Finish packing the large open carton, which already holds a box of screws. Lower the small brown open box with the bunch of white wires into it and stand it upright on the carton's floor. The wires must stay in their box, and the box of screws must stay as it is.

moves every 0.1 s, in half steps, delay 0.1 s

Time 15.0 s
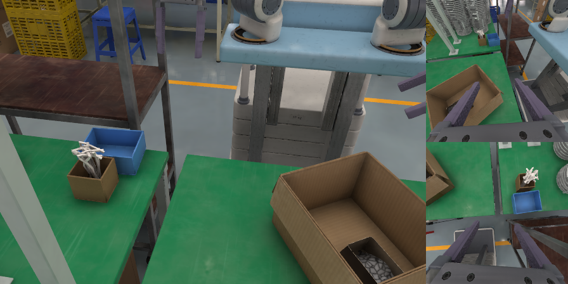C539 R481587432494596471406503533080e537486484 L586586383425562522526498597080e626497423

hold
R496502495503496501500
R489504487505490503500
R481508473508480506500
R473510462511470507500
R469512455514462510500
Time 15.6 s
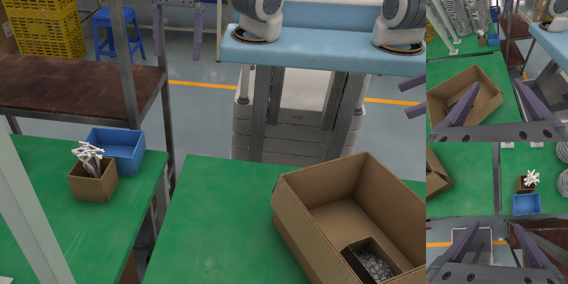C539 R479588430494596474404501526080e534486482 L586586383425562522526498597080e626497423

R466514454516460510500
R466514454516458512500
R467512456516458512500
R468512458516456512500
R468512458516456512500
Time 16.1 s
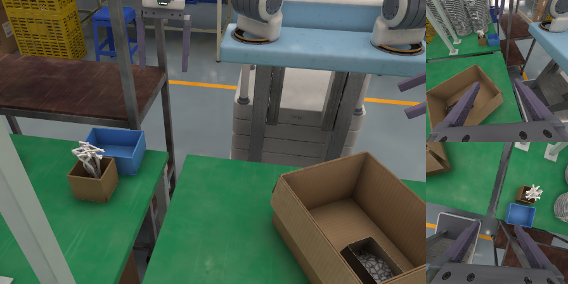C539 R472591420493598483400492497080e522486473 L586586383425562522526498597080e626497423

R468512460516456512500
R469512462516458512500
R469512462516458512500
R469512462516458512500
R471512463516456512500
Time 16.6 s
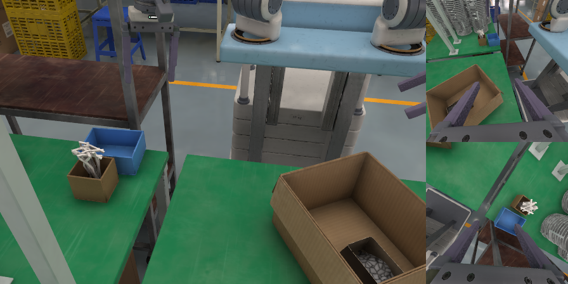C539 R466593412489599492407487466080e514489463 L586586383425562522526498597080e626497423

R469512464516456512500
R469514464516458512500
R469514464516458512500
R469516464518458511500
R467516464518458511500
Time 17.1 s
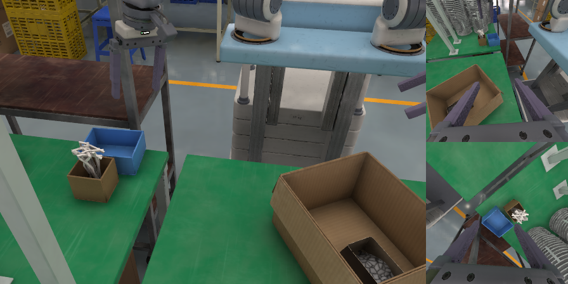C539 R460596405482598500423486438080e509492454 L586586383425562522526498597080e626497423

R466518465516458512500
R466520465516456512500
R466522465516456512500
R465526463516456512500
R463528464516458512500
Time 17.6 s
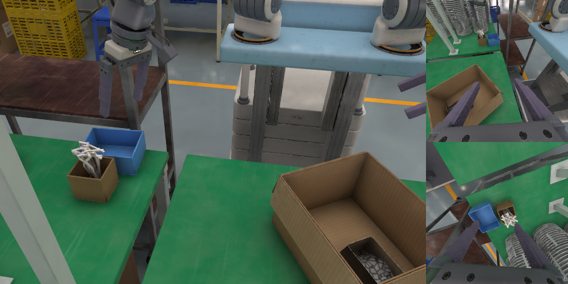C539 R453600397473596505447490416080e505497445 L586586383425562522526498597080e626497423

R462534466516458512500
R462540472516458512500
R461546477516458510500
R465550484513466508500
R470550493508476506500
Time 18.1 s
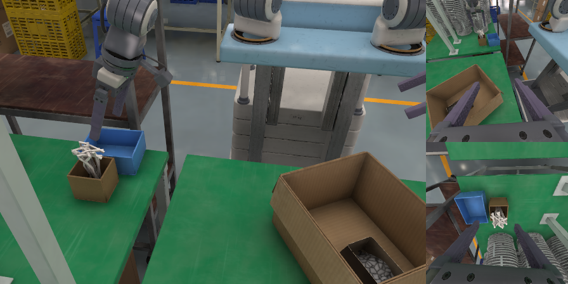C539 R445608391464593507475498403080e500504436 L586586383425562522526498597080e626497423

R477546499
R484534501
R490522501
hold
R499504503
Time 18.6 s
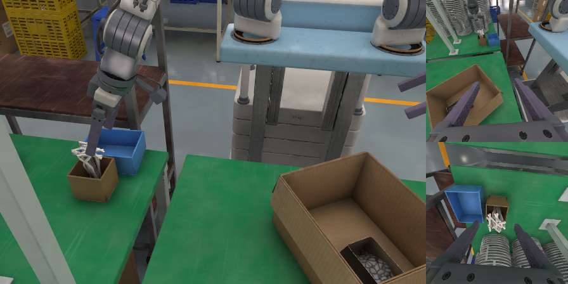C539 R441616391462592506483500401080e496509432 L586586383425562522526498597080e626497423

hold
hold
hold
R494516502
R487536504
R477562505
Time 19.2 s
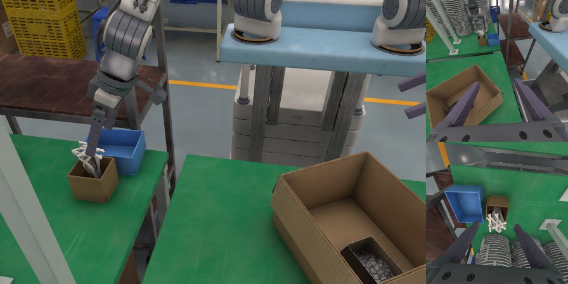C539 R441616391462592506483500401080e496509432 L586586383425562522526498597080e626497423

R473578507
R473576507
R475564506
R478550505
R482542504
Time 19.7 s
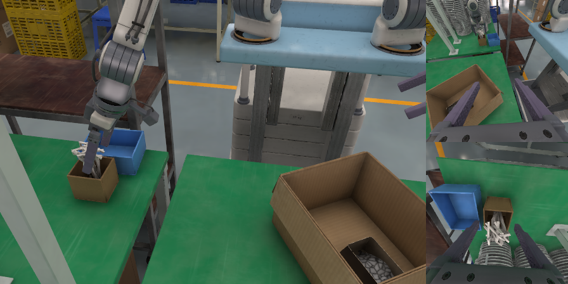C539 R435630392462592507483500402080e490517427 L586586383425562522526498597080e626497423

R484538503
R484536503
R486534502
R488532502
R492522501
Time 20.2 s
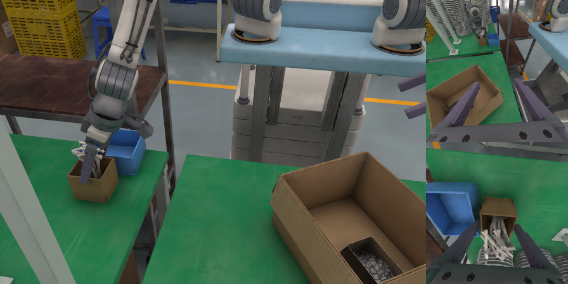C539 R432638393462592507483500401080e485523425 L586586383425562522526498597080e626497423

hold
hold
hold
R500498500500500500497
hold
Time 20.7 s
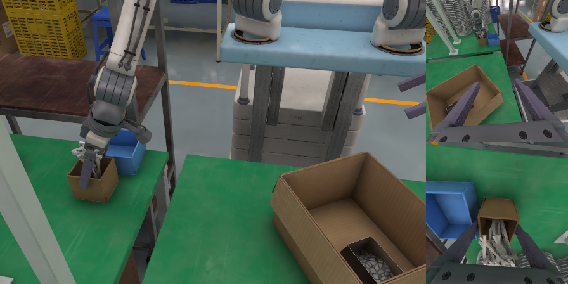C539 R431641393462592506483500401080e484525424 L586586383425562522526498597080e626497423

R500498500500500500497
hold
R500500500500500500497
hold
R500500500500500500497
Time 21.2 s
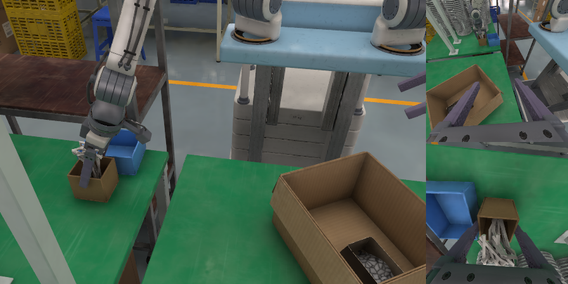C539 R431641393462592507483500401074e484525424 L586586383425562522526498597080e626497423

hold
R500500500500500500497
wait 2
R500480500
R500456500
R500420500
R501396502
R508382498
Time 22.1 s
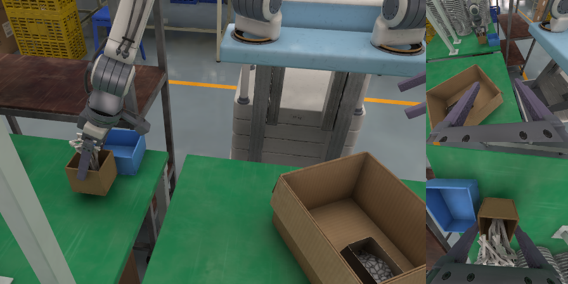C539 R431633393462592506483500401074e486522426 L586586383425562522526498596080e626497423

R516382497
R525402494
R529428493
R523458495
hold
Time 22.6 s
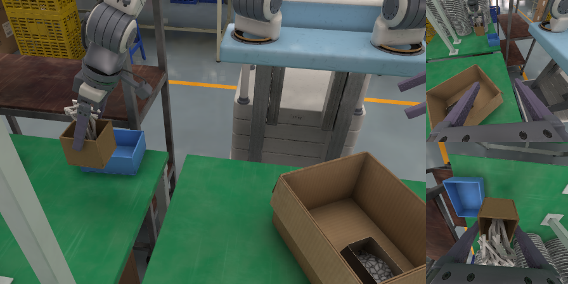C539 R435613392462592506483500401074e493509433 L586586383425562522526498596080e626497422

hold
hold
hold
R517494494501494502500
R537488490501486502500
R563480482500474500500
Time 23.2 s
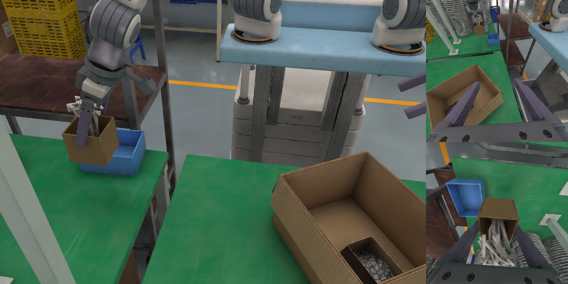C539 R437611391462592506484500401074e495508434 L586586383425562522526498597080e626497423

R579476477500464500500
R588476474500458500500
R590476473500454500500
R588478474500452500500
R586478474499450498500
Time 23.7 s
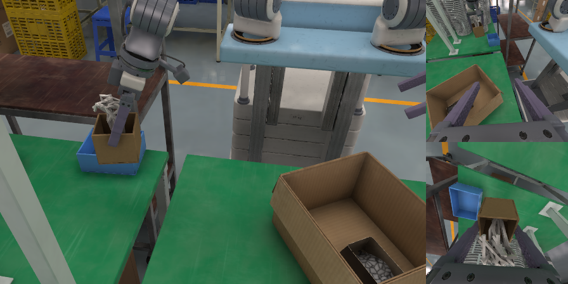C539 R453607386461592496511500401074e505501437 L586586383425562522526498596080e626497423

R584480475499450498500
R582480476502452499500
R581482476500452500500
R581484476500452500500
R579484477499452498500
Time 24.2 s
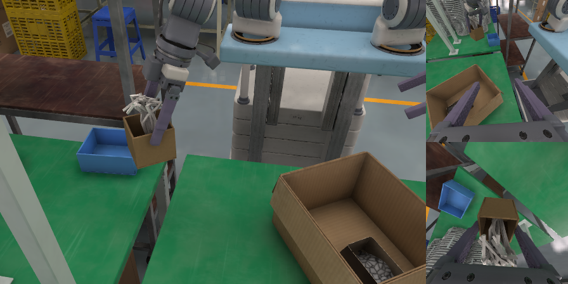C539 R470603381465592483545500410074e513496443 L586586383425562522526498596080e626497422

R579486477500450500500
R577486477500450500500
R577488479500450500500
R577488477499452498500
R575488480499452498500
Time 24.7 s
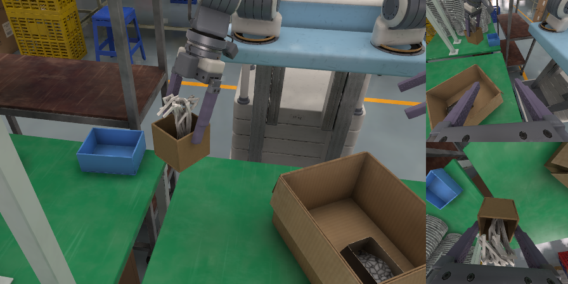C539 R486600377473592471573500431074e519493447 L586586383425562522526498596080e626497423

R575490480500452500500
R577490479500450500500
R577492479500450500500
R577492479500450500500
R577494479500452500500
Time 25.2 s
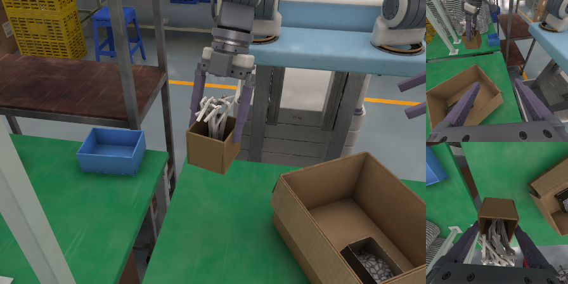C539 R502598372484592464592500461074e523491450 L586586383425562522526498596080e626497423

R580494481500452500500
R582496480499452498500
R582496480501450497500
R582498480502450499500
R584498479500450500500
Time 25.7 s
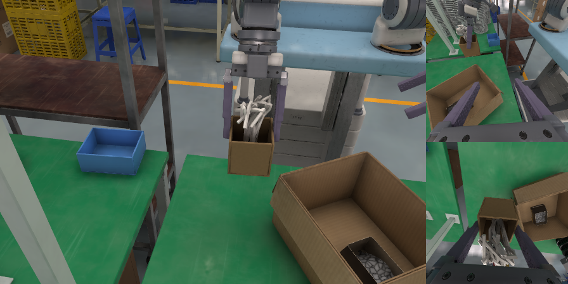C539 R519597368498592461600500494074e526491449 L586586383425562522526498597080e626497423

R586500481500450500500
R589500482500450500500
R591498481499450498500
R594500480499450498500
R598502479499452498500
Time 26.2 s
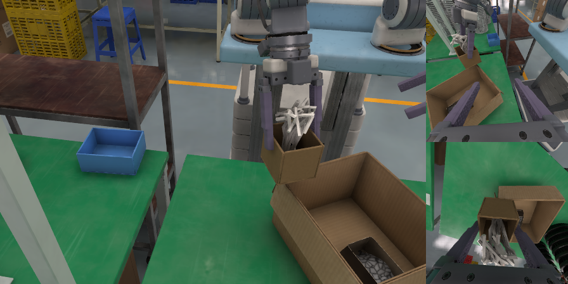C539 R537597364511592463596500529074e529493446 L586586383425562522526498597080e626497423

R600506478500452500500
R591516481500458500500
R577524484500466500500
R553528489
R531526492499490498500
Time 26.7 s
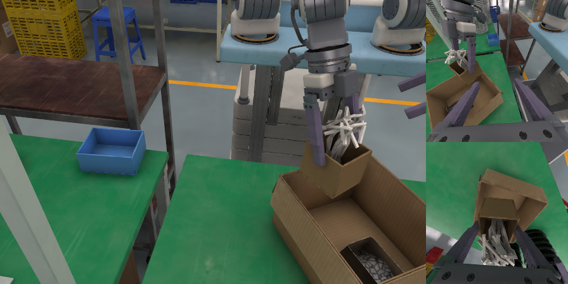C539 R555600360522592468583500556074e533496439 L586586383425562522526498597080e626497423

R511518496
hold
hold
hold
R500520500
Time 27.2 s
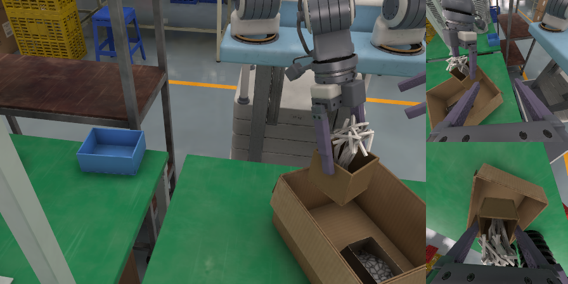C539 R558603359523592469581500558074e535498436 L586586383425562522526498597080e626497423

R503542501
R503574501
R503596501
R501612502500498500500
R501616502
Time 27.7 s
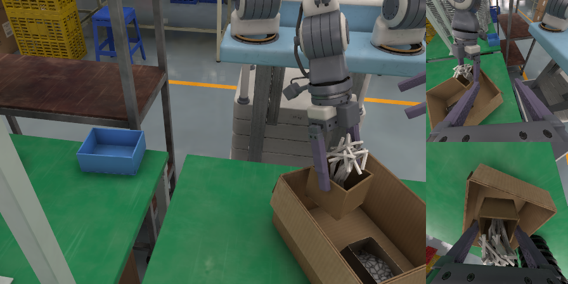C539 R558615359523592469581499558074e536502430 L586586383425562522526498597080e626497423

R498610501
R498596501
R498574501
R498550501
R500534500
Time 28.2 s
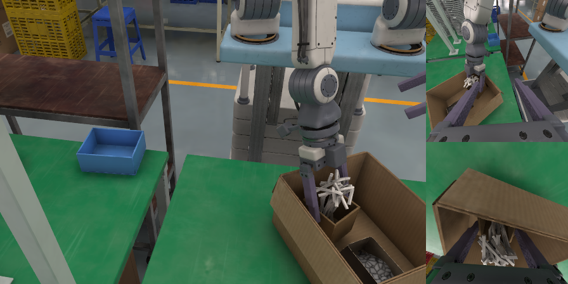C539 R558636360523592469581499559074e538514418 L586586383425562522526498597080e626497423

R500524500
R500516500
hold
hold
hold
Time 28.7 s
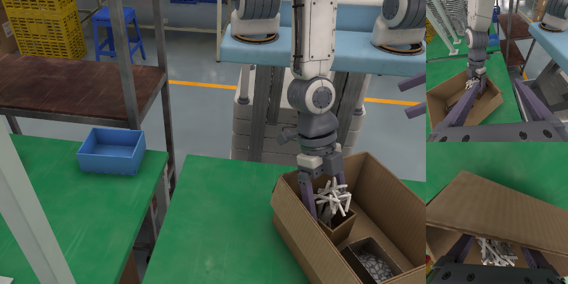C539 R558640360523592469581500559074e538517415 L586586383425562522526498597080e626497423

R500502500500500500500
hold
hold
hold
R500502500500500500505
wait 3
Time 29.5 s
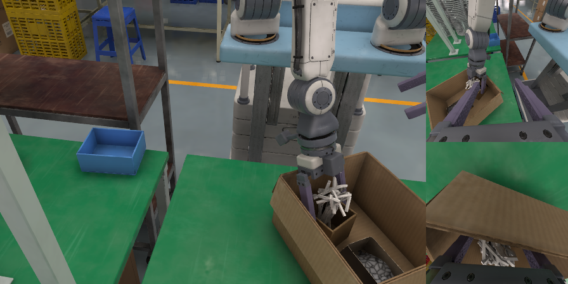C539 R558640360523592469581500559079e538517415 L586586383425562522526498596080e626497422

R500490500
R499476503
R499458503
R497444505
R494428508
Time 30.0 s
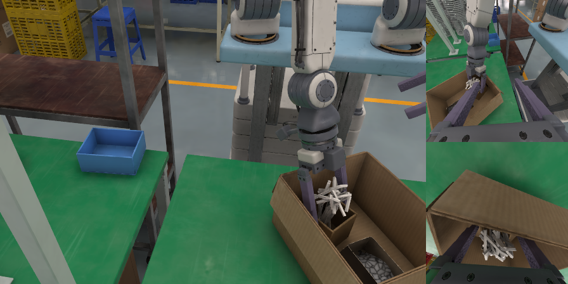C539 R558636360523592468581500559079e538515417 L586586383425562522526498596080e626497423

R490408514
R485394519
R479386528
R475392533
R471398539
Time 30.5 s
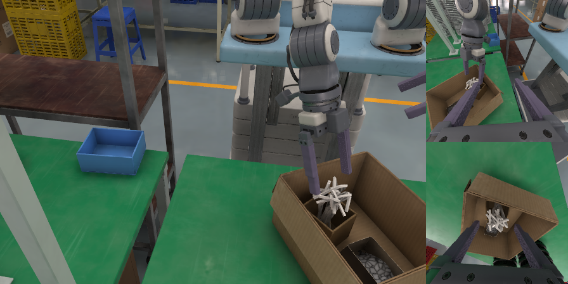C539 R555616363523592468581500559079e535503429 L586586383425562522526498596080e626497422

R472416536
R478434530
R486458521
R493478511
hold
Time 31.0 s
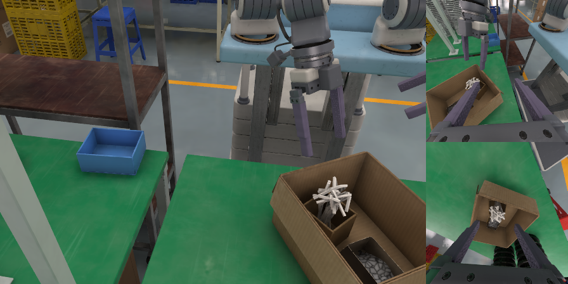C539 R551601370523592468581500559079e532494444 L586586383425562522526498596080e626497422

hold
hold
hold
hold
hold
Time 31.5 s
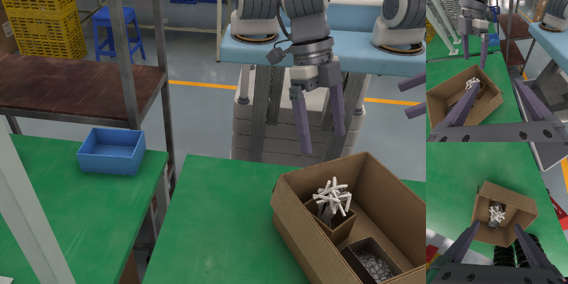C539 R551601370523592469581500559079e531493445 L586586383425562522526498596080e626497423

hold
hold
hold
hold
hold
